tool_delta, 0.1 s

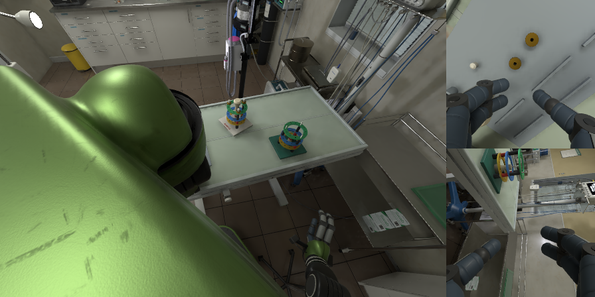R 342 614 104, 46 17 87, 8 -99 15, 49, tips 0 -34 145, 12 33 146, -12 33 146. L -269 692 550, 0 100 -3, 60 2 80, 29, tips 0 24 145, 12 -22 146, -12 -23 147. Base. Head 52 57. Camera 812, 0 84 55, 100 0 0

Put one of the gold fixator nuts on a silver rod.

R500500500500500500500t500500500i500500500m500500500 L516490554500501495501t500501500i500500500m500499500 B500500500
